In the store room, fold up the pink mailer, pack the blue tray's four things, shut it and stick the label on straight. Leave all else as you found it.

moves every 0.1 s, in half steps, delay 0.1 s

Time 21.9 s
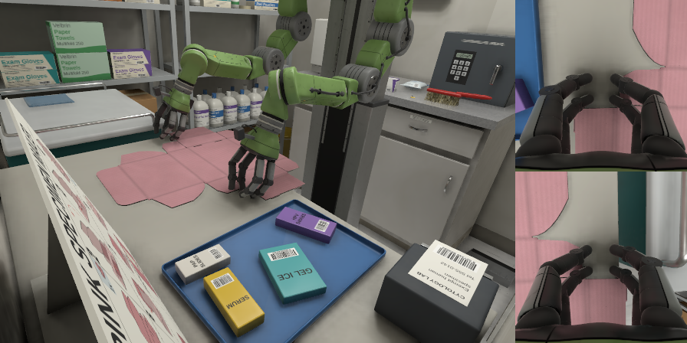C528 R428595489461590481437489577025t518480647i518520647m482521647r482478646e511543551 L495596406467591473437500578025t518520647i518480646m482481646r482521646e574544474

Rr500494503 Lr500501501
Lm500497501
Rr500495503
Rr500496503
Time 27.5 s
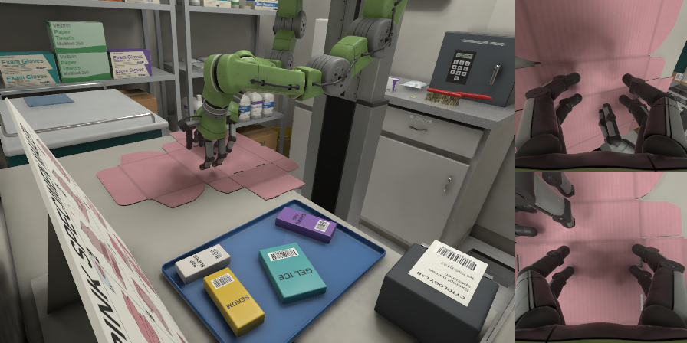C528 R468595465463588470438500578090t518447647i518553647m482554646r482447647e522546555 L466590440473591532443458571060t518538647i518462646m482461647r482538647e548537461

hold
hold
R502484500 L505486493
R500464500498502498500t500503500i500497500m500496500r500502500 L510474483
R485460510499500490500t500508500i500491500m500493500r500508500 L517466474
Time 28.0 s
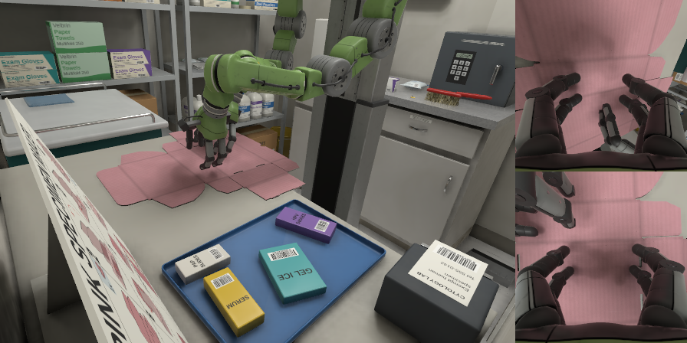C528 R468594465463588470438500578090t518447647i518553647m482552647r482447647e522545555 L466589440473591532443458571060t518538647i518462646m482461647r482538647e548538461

R468474525500498478500t500512500i500488500m500490499r500512500 L530468477t500503500i500497500m500498500r500503500
R455484533501496472500i500488500m500489500r500512500 L555480505t500508500i500492500m500492500r500509500
R449490531501496470500t500506500i500495500m500495500r500505500 L574496539500500498500t500514500i500486500m500487500r500514500
R445492528499496470500t500504500i500496500m500495500r500505500 L578508556494500499500t500512500i500487500m500488500r500513500
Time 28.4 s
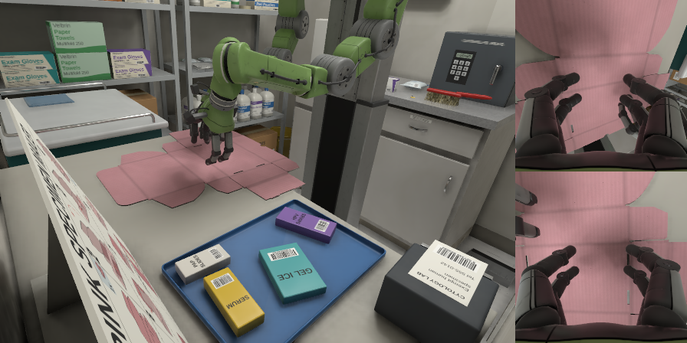C528 R463588469475592470438508578068t518458647i518542647m482543647r482457647e519543553 L472583436472591532443458571066t518541647i518460646m482459647r482540647e552538461

R442498524497494470500t500499500i500493499m500492499r500508499 L568510557486498499500
R440500520497494472500t500508499i500481497m500480497r500520497 L554516555474498499500
R440502520497494472500t500503500i500497500m500497500r500503500 L537518552466496497500i500499500
R444502518497494472500t500501500i500505501m500505501r500495501 L529520549462496498500
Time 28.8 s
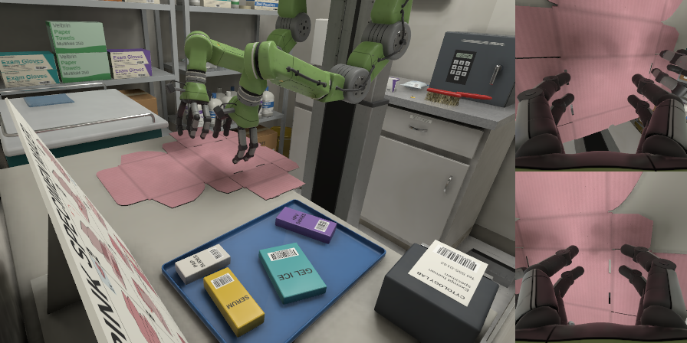C528 R452588474496595468438523575056t518461646i518533646m482533646r482467646e509540547 L486586447472593522442465574090t518553647i518447646m482448647r482553647e567545473

R445502518497496474500 L527518546464494500500
R451500517498496476500 L526516542466496499500
R455500517498496478500 L526514540468496499500
R461498514498496482500 L524514536470496499500
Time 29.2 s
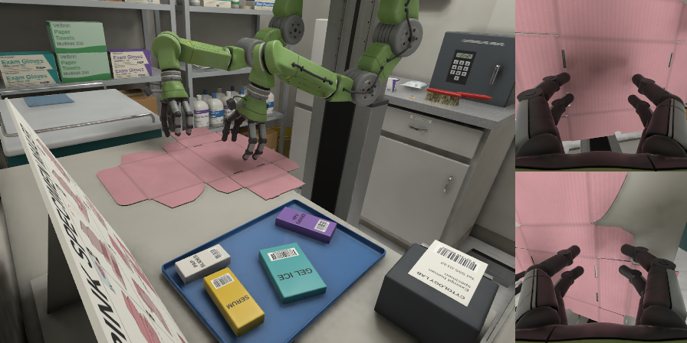C528 R440589477516593466441536572059t518462646i518537647m482537647r482463647e494535542 L491589456473596496439486578090t518553647i518447646m482448647r482553647e579549483

R469498511499496486500 L519512530474496501500
R482500506499498492500 L512508517484498502500
R494500503 L507504507
hold
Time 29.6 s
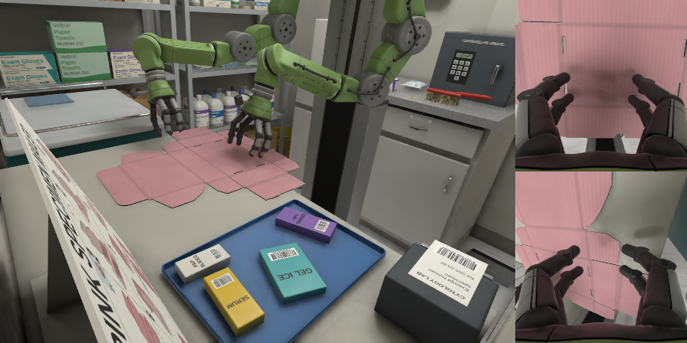C528 R434589479527590466443543570060t518462646i518538647m482537647r482462647e484530539 L495592461473594478437500578090t518553647i518447646m482448647r482553647e586550486

hold
hold
hold
R506514497502500500500 L500506502e500488500
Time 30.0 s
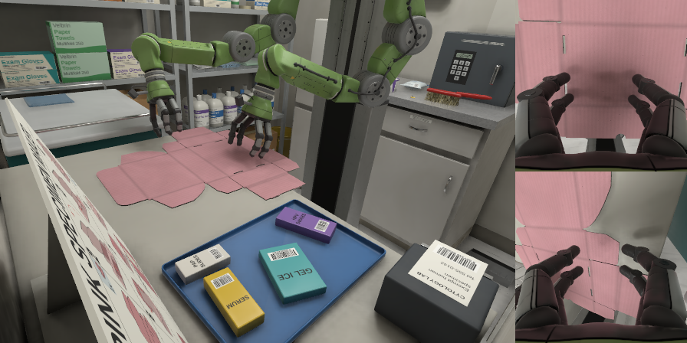C528 R434589479526590466443543570060t518462646i518538647m482537647r482462647e484531539 L495592461473594478437500578090t518553647i518447646m482448647r482553647e587550486

R509528493504498500500 L500514502e502492500
R507522493 L502520500
L504522500
L502516500
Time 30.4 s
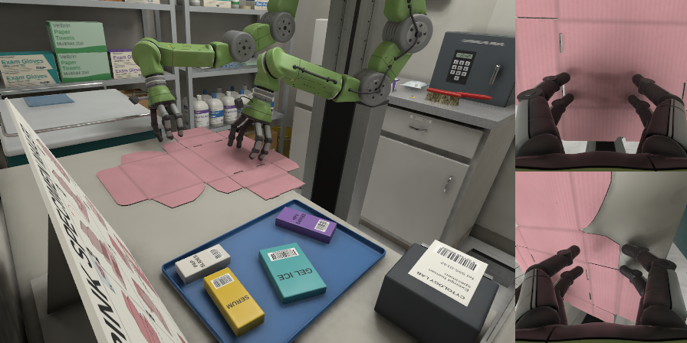C528 R435593478527591468443542570060t518462646i518538647m482537647r482462647e484530538 L495595461473594478437500578090t518553647i518447646m482448647r482553647e587549487

R504498500 L502514502
R511500489 Lm500499500
R520500478
R525500473 Lr500500499
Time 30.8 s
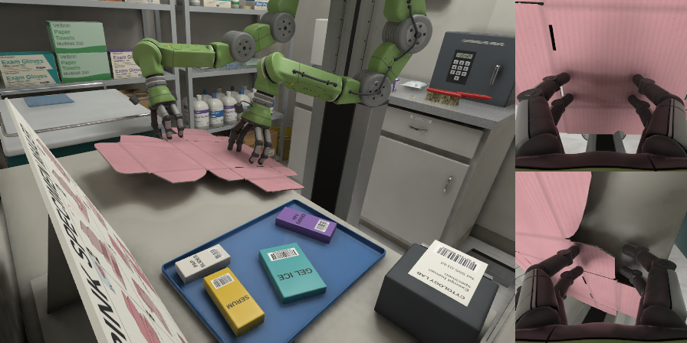C528 R435593477527591467443542570060t518462646i518538647m482537647r482462647e484531538 L495597461473594478437500578090t518553647i518447646m482447647r482553647e587550487

R525498473 L502500498
R516498482 L493484491498500502500
L482470482496500504500m500500499
R502498500 L467470469495500509500
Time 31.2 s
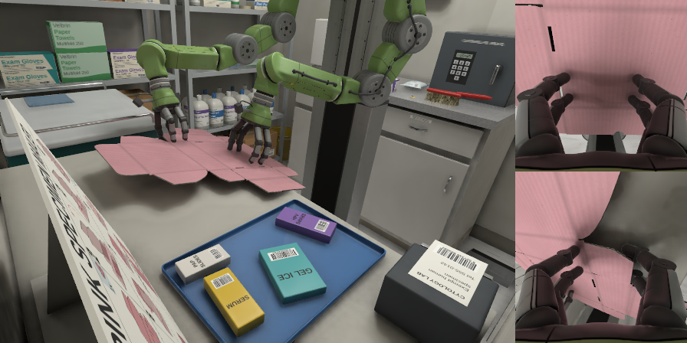C528 R440593472527591468443542570060t518462646i518538647m482538647r482462647e486532536 L494596460473594478437500578090t518553647i518447646m482447647r482553646e587550487

L456484460491500511500m500501500r500500501
L449494453489500513500m500500501
L451498455489500513500
L469506471
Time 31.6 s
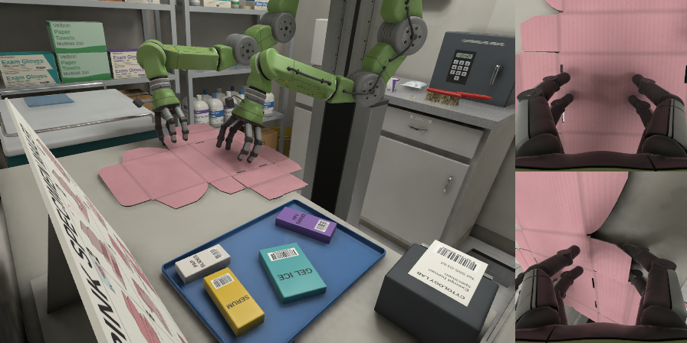C528 R440593472527591468443542570060t518462646i518538647m482538647r482462647e486533536 L485592452467590473437500578090t518553647i518447646m482447647r482553647e581549485

L491514491496500504500
L504518502
R504494500m500499499 L506520503
R507480493 L506518503
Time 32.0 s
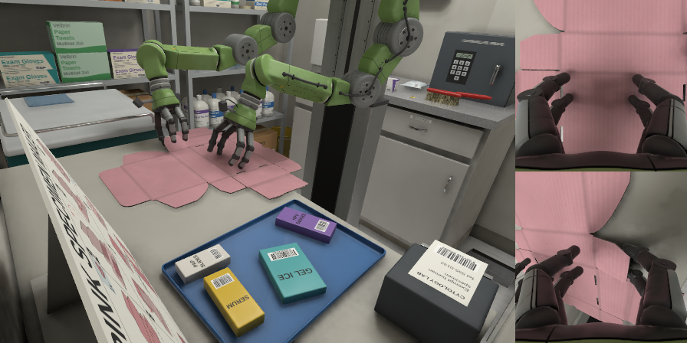C528 R440593472527591468443542570060t518462646i518538647m482538647r482462647e487533536 L481595449463588470437500578090t518553647i518447646m482447647r482553647e579550485

R513466487 L506522503
R516460480 Lm500501500
R521462474 Lr500501500
R525470467m500499500 L508522501m500502500
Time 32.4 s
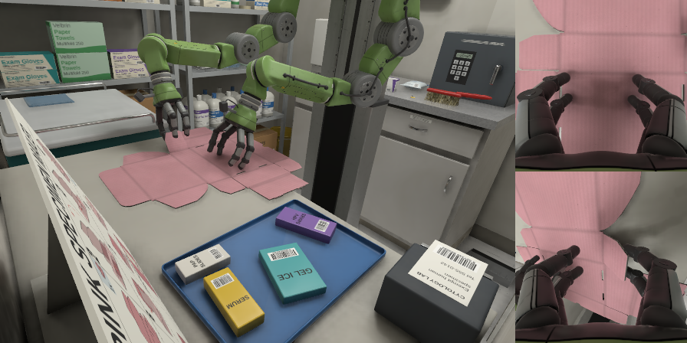C528 R442587470527591467443542570060t518462646i518538647m482538646r482462647e487532536 L481595449462588470437500578090t518553647i518447646m482446646r482552646e579550485

R527476465
R529486465
R530494463 Lm500502501
R530504463i500499500
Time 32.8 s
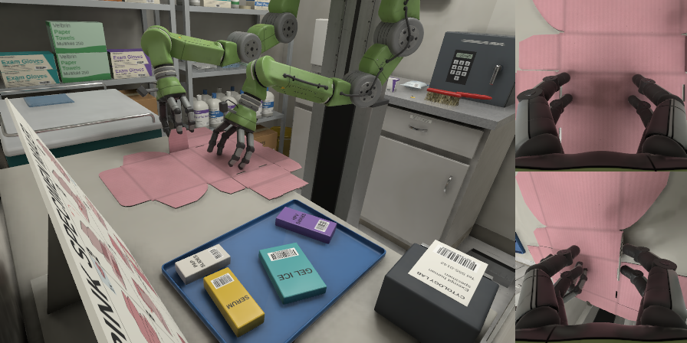C528 R447583463527591468443542571061t518462646i518539647m482539646r482462647e489531533 L481595449462588470437500578090t518553647i518447646m482446646r482553646e579550485

R530512463m500498501 Lm500503501
R527520467
R525528469 Lr500501501
R520536476
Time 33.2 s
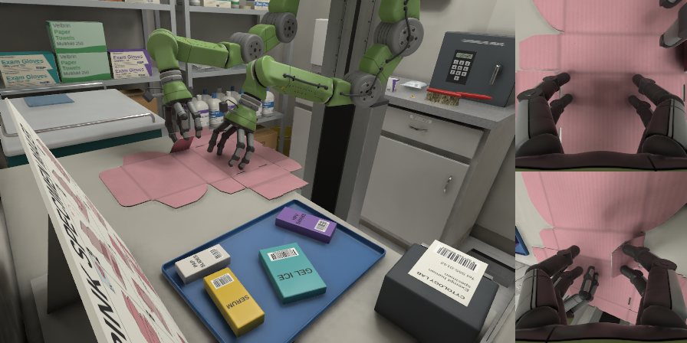C528 R453585456527591468443542570061t518462646i518538647m482538647r482462647e491531530 L481595449462588470437500578090t518553647i518447646m482446646r482553646e579550485

R516536482 Lm500503502
R509524491
L506522503m500503502
Rm500501499
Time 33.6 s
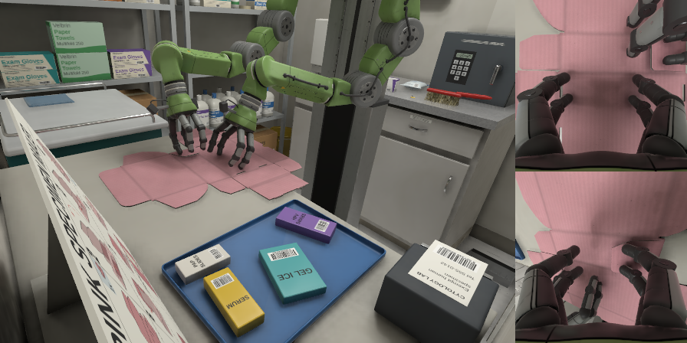C528 R456591452527591468443542570060t518462646i518538647m482537647r482462647e492538528 L481595449462588470437500578090t518553647i518447646m482447646r482553646e579550485

Lr500501501
Lm500504501
Rm500501500
hold
hold
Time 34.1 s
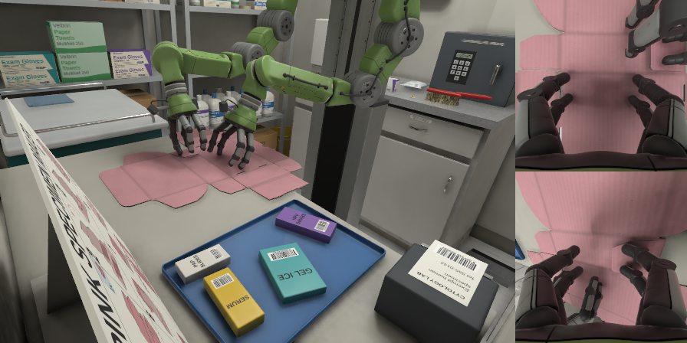C528 R456591452527591468443542570060t518462646i518538647m482538646r482462647e492538528 L481595449463588470437500578090t518553647i518447646m482446647r482553647e579550485

Lm500504501
R498502498i500501500
hold
hold
hold
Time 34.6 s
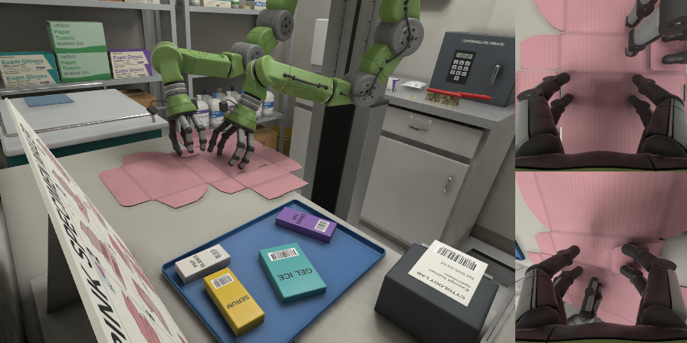C528 R456592452527591468443542570060t518462646i518538646m482538646r482462647e492539528 L481595449463588470437500578090t518553647i518447646m482446647r482553647e579550485

R501484506500498500500 L504502502500500500500
R499466510 L504482498t500498500i500503500m500505500r500498501
R490458521 L514474482510500497500t500492500i500509500m500508500r500491500
R487464533t500497500i500504500m500503500r500497500 L527474465519500494500t500489500i500512500m500510499r500490499
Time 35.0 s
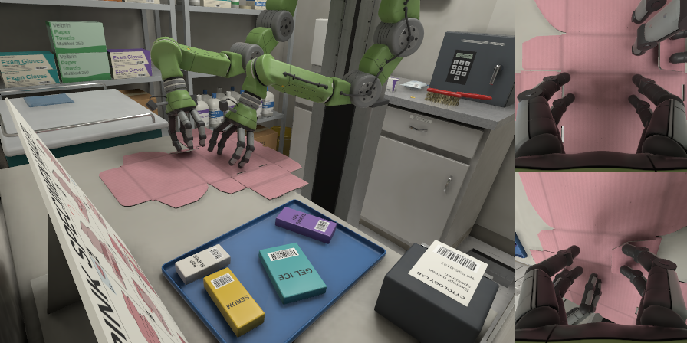C528 R455587453527591468442542570060t518462646i518538647m482538646r482462647e492539528 L481593448463588470437500578088t518552647i518448646m482450647r482553647e579550485

R517480553t500492500i500509500m500508500r500491500 L531482451527500493500t500490500i500512500m500511500r500490499
R553496565t500487500i500513500m500513500r500486500 L525486445527502493500t500494500i500505500m500505500r500496500
R571508565503500506500t500488500i500512500m500512500r500488500 L518492440530504495500t500496500i500504500m500504500r500495500
R570510553503502514500i500507500 L512498438530504495500t500502500i500506500m500506500r500492500
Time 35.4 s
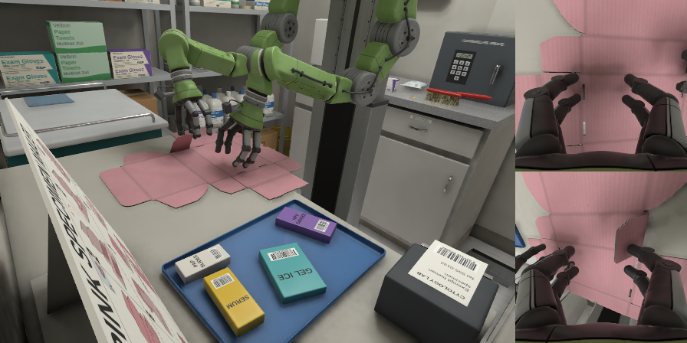C528 R460584464526591467442542570080t518452647i518548647m482547647r482452647e496542535 L487590438467594488438488578065t518541647i518460646m482460647r482543647e576548481

R562514536507502525500 L508502437530504495500t500493499i500519497m500519497r500479497
R557518524509504533500 L506502437528506495500t500499500i500501500m500501500r500499500
R552520517510504537500 L506502439528506497500t500498500m500496500r500504500
R548518515508504535500 L506500443526504497500r500509501
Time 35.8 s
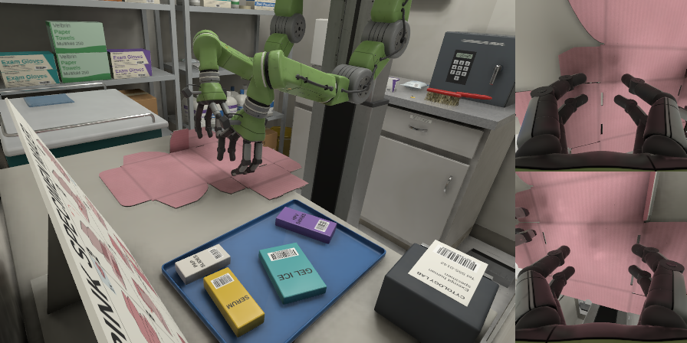C528 R472587471507595471437527573089t518447647i518552647m482552647r482448647e511548546 L488590426470595509440474576052t518537647i518469646m482469646r482532646e567544470

R546516515507504533500r500499500 L507500449524504498500
R544516516507504531500 L505498453522504498500
R538514514507504529500 L506500459520504498500i500499500
R531512511505504526500 L505498465516502498500
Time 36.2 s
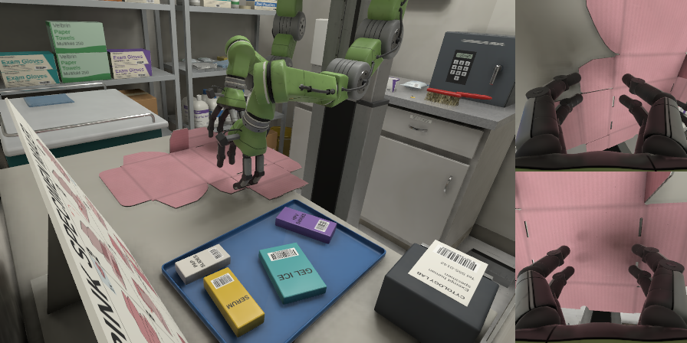C528 R480591474483596476435507576089t518447647i518553647m482552647r482447647e521551555 L489590416472592527442461572059t518538647i518463646m482463646r482538646e560539457

R519508508504502516500 L502500480
R508502503501500506500 L501498494502500500500
hold
hold
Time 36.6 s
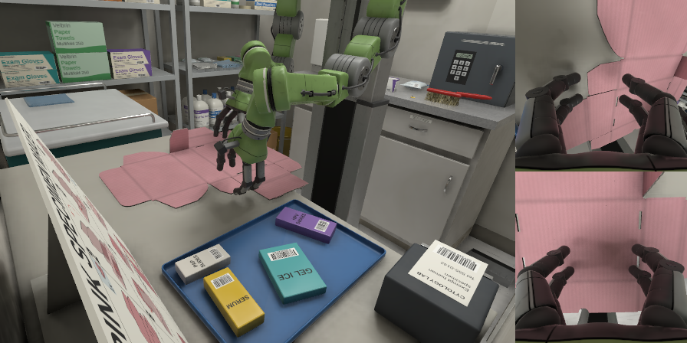C528 R483592475474594478436500577089t518447647i518553647m482552647r482447647e524552560 L490591412472590533443457570060t518538647i518462646m482463646r482538646e557535451

hold
hold
L498500502
R500500504
hold
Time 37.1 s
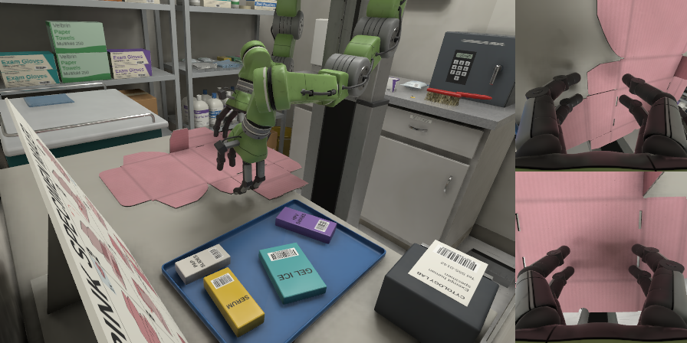C528 R483592475474594478436500577089t518447647i518553647m482552647r482447647e524552560 L490591412472591532443458570060t518538647i518462646m482463646r482538646e557535451

R502498504
R502498502
hold
R500504502 L499504506
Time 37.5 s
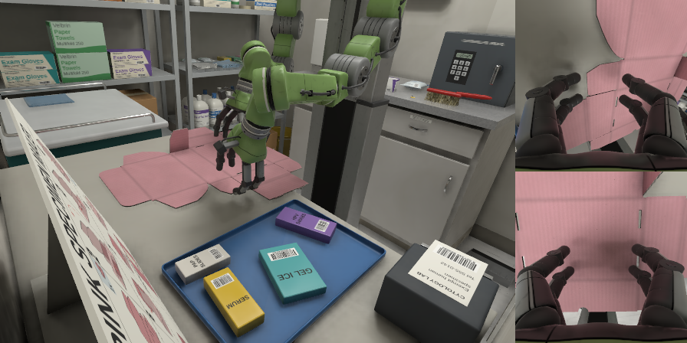C528 R483592475474594478436500577089t518447647i518553647m482552647r482447647e524552560 L490591412472591532443458570060t518538647i518462646m482463646r482538646e557535451

R500510502 L493512511500502500500
R502518502 L493512513
R502520502 L497506506
R502518502
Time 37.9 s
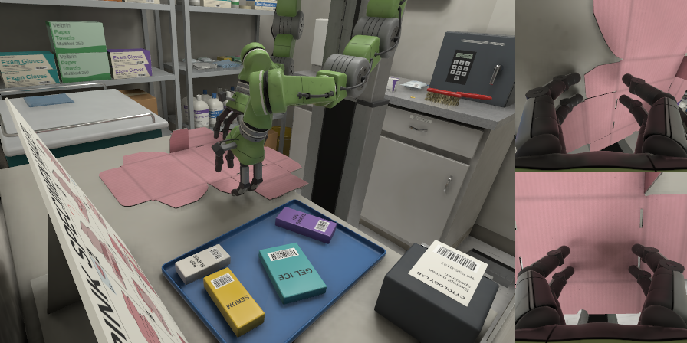C528 R483594475474594478436500577089t518447647i518553647m482552647r482447647e524552560 L488593414473591533443458571060t518538647i518462646m482463646r482538646e557536451

R502514500
R502514502 L497498508
L486500520
R500502502 L479500528
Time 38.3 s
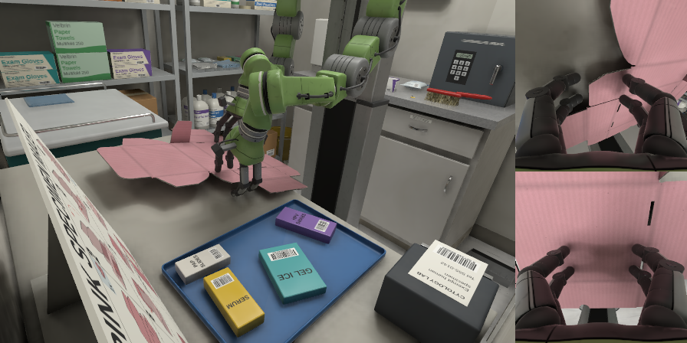C528 R483597475474594478436500577089t518447647i518553647m482553646r482447647e524552561 L488593414473591532443458571060t518538647i518462646m482463646r482538646e557536452

R500502502500502500500 L477500530
R494492499 L483498526
R485476491498500502500
R472468481495500507500 L498498504
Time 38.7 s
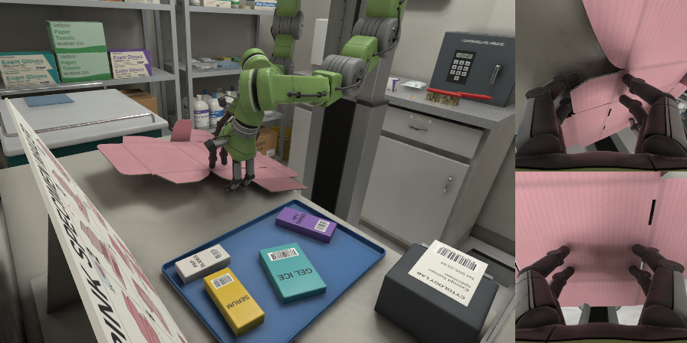C528 R483597475474594479436500577089t518447647i518553647m482553646r482447647e524552560 L484593419473591532443458571060t518538647i518462646m482462646r482538646e555537454

R461478470491500511500
R450490465489500513500
R444496463489500513500
R455502470491500511500
